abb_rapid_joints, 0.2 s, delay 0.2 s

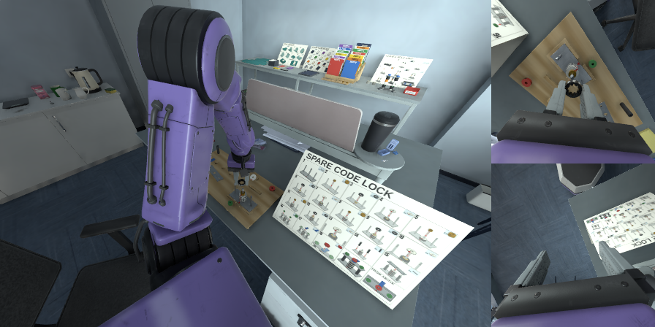R joints 152 27 59 75 12 -136 92, 461 -165 461, 0 0 -100, 0 100 0, 94. L joints 163 8 -38 126 18 -42 19, 339 456 125, 0 0 -100, -79 62 0, 30. Torso joints 654. Base. Head 56 42. Camera 97 69 627, 42 62 -67, 83 -56 0
T_ROB_R: MoveAbsJ [151.8,26.8,58.8,75.1,11.8,-136.5,92.1], vmax, fine, tool0;
T_ROB_R: g_MoveTo 94.0;
T_ROB_L: MoveAbsJ [163.0,7.8,-37.6,125.5,18.2,-42.4,19.1], vmax, fine, tool0;
T_ROB_L: g_MoveTo 30.0;
Set_torso [653.8];
Set_base [0.0,0.0,0.0];
Set_head [56.1,41.9];

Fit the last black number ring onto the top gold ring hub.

T_ROB_R: MoveAbsJ [151.8,26.8,58.9,75.2,11.7,-136.4,92.1], vmax, fine, tool0;
T_ROB_L: MoveAbsJ [164.1,7.1,-36.7,127.4,17.4,-41.5,17.9], vmax, fine, tool0;
T_ROB_L: g_MoveTo 0.0;
